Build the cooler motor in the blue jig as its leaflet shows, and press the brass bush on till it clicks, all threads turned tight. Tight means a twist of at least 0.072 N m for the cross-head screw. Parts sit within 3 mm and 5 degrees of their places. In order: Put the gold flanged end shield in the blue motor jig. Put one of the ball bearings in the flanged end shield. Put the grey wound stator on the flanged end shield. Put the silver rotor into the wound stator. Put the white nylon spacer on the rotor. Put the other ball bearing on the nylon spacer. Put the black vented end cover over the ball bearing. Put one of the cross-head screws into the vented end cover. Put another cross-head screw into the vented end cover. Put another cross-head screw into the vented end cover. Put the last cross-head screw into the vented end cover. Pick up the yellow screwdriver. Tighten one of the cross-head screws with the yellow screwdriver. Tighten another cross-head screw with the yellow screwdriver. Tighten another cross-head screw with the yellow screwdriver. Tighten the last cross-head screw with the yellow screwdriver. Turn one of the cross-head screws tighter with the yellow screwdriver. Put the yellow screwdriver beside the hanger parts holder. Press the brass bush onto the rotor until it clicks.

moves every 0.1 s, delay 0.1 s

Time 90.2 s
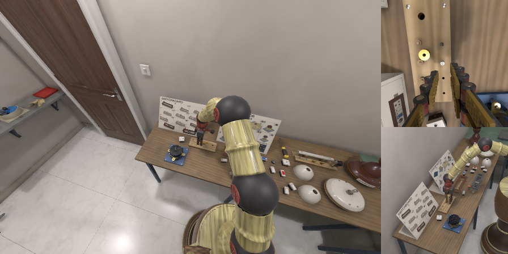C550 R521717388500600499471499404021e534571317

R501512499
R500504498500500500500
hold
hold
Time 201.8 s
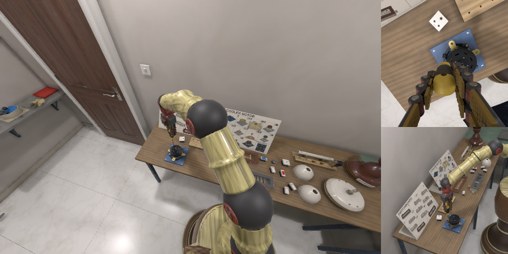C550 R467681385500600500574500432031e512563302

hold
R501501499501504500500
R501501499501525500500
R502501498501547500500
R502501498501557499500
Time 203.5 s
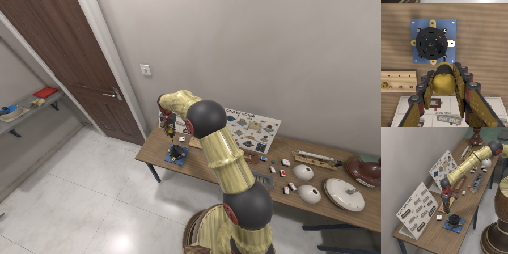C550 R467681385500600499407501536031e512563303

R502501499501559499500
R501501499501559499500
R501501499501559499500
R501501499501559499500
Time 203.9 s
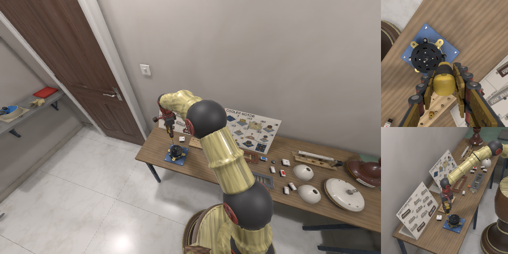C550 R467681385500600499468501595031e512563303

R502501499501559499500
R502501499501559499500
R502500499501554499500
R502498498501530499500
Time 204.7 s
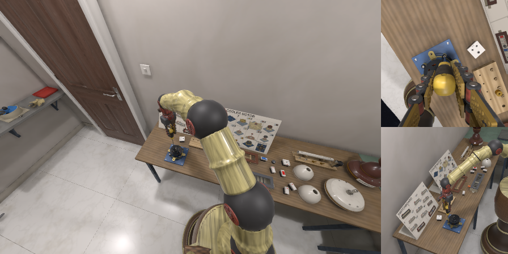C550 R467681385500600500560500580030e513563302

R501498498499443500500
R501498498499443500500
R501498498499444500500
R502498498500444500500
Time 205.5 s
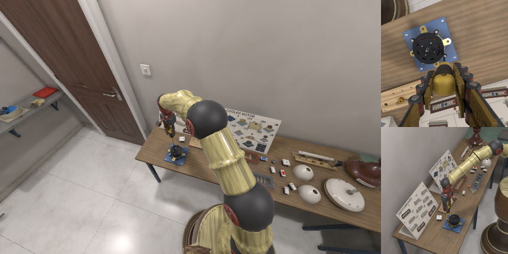C550 R467681384501600500412501548031e512562302

R502499499500443500500
R502498499500443500500
R502498499500443500500
R501498499500443500500
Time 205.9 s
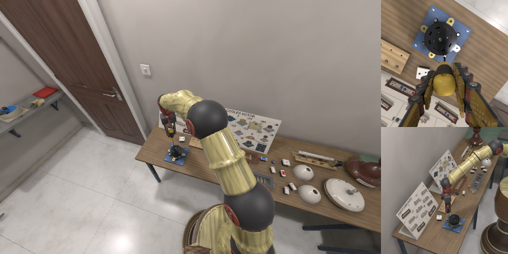C550 R468681384500600500404500474031e513562301

R501498499500443500500
R501498499500443500500
R501498500500443500500
R501498500500444500500
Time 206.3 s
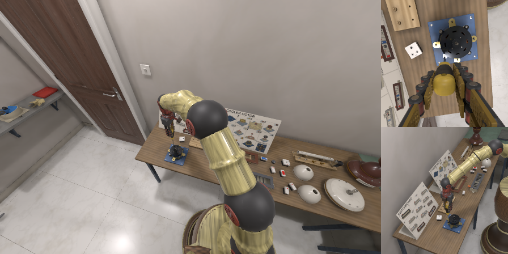C550 R468681385501600500468500405031e513562301

R501498499500444500500
R501498499500443501500
R501498499500447501500
R501500499500467500500
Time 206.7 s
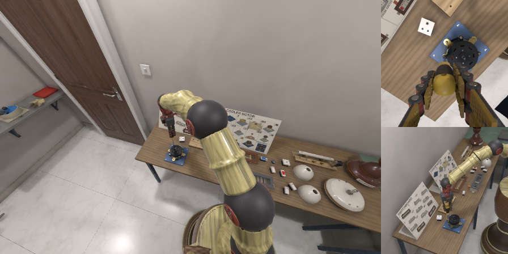C550 R468681385500600500551500414031e513563302

R501502499
R501502499501498500500
hold
Re496501507
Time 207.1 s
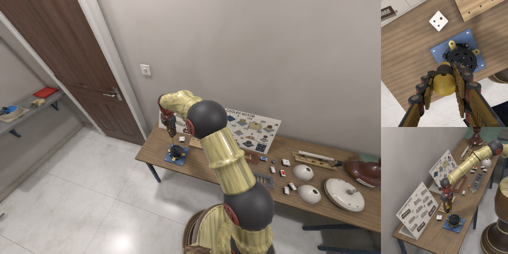C550 R467681385500600500574500433031e512563302

hold
hold
R502501499501525500500
R502501498501550500500
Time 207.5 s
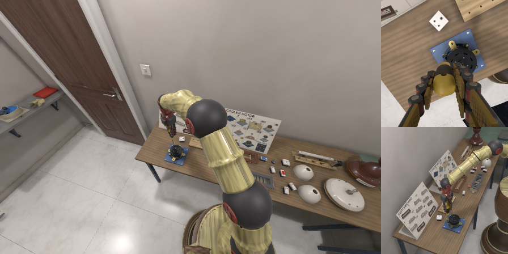C550 R467681385500600500574500433031e512563303

R502501498501558500500
R501501498501558499500
R501501499501559499500
R501501498501559499500
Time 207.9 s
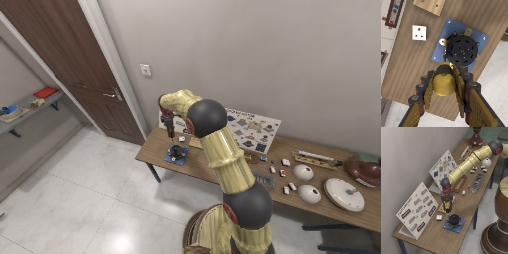C550 R467682385500600500504500400031e512563303

R502501498502559500500
R502501498502559500500
R502501499501559500500
R501501499501558499500
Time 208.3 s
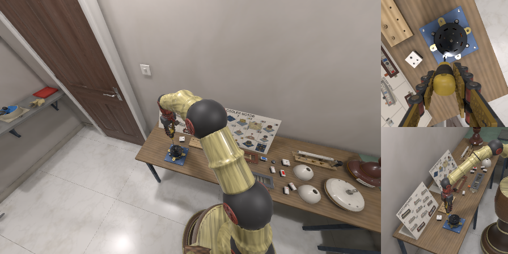C550 R467682385500600500425500434031e512563303

R501501499501558499500
R501501499501559499500
R501501499501559499500
R501501498501559499500
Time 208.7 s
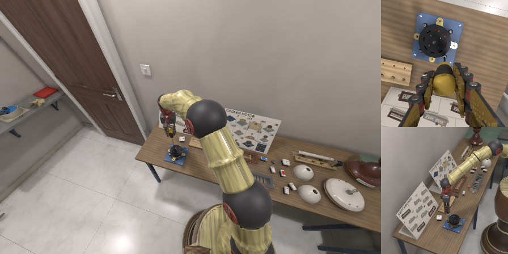C550 R467682385500600499401501515031e512563303

R502501498501559499500
R502501499501559499500
R501501499501559499500
R501501499501559499500
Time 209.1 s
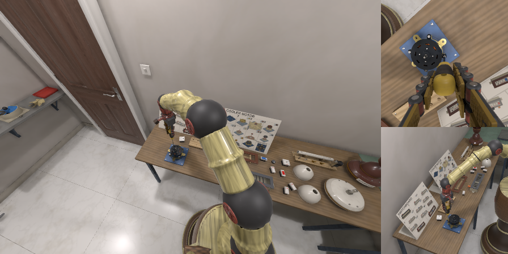C550 R467682385500600499448501586031e512563303

R502501499501558499500
R502501499501558499500
R502501499501559499500
R502500499501555499500
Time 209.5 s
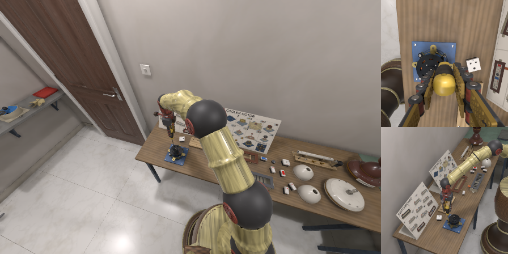C550 R467682385500600499533501595031e512563303

R502498499501531500500
R501496499500502500500
R501495499500473500500
R501496498500453500500
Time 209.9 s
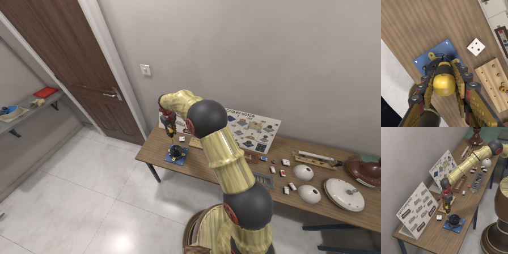C550 R467681385500600499571501571030e512563303

R501497497500445500500
R501498497500444500500
R501498498500443500500
R502498498499443500500
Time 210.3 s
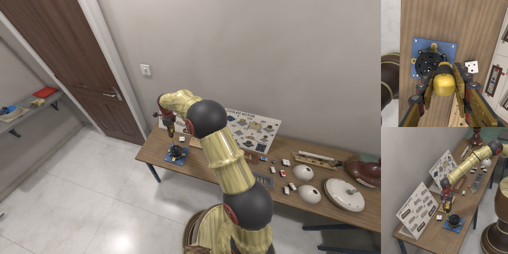C550 R467681385500600500501500600031e512563302

R502498499499443500500
R502498499500443500500
R502498498500443500500
R502498498500443500500
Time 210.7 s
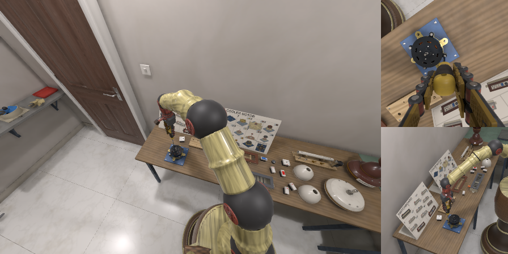C550 R467681385500600499424501565031e512563302

R502498498500443500500
R501498499499444499500
R501498499499444499500
R502498499500443500500
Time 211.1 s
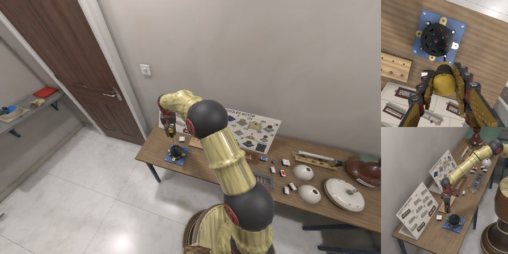C550 R467681384500600500400500495031e512562302

R502498499500443500500
R502498499500443500500
R501498500500443500500
R501498500500443500500
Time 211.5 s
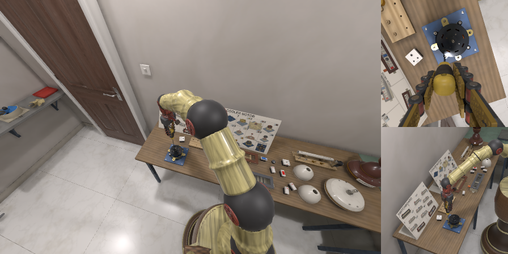C550 R468681385501600500448501415031e513562302

R501498500500443500500
R501498499500443500500
R501498499500443500500
R501498499500447500500
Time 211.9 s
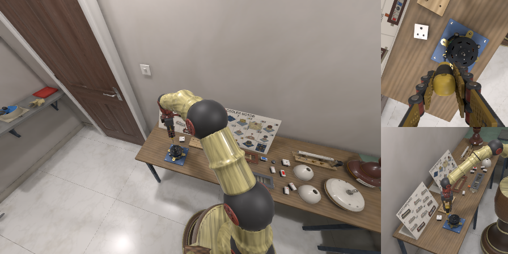C550 R468681385501600500532500405031e513562302

R501500499500468500500
R501502499500489500500
R501502499
Re497501506
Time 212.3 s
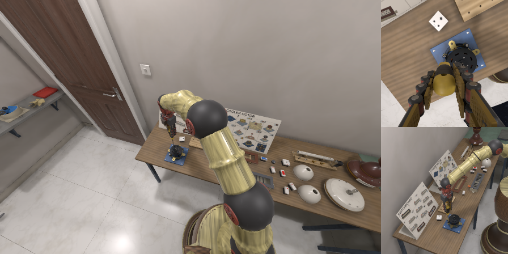C550 R467682385500600500574500432031e512563302

hold
hold
R502501499501525500500
R502501498501549500500
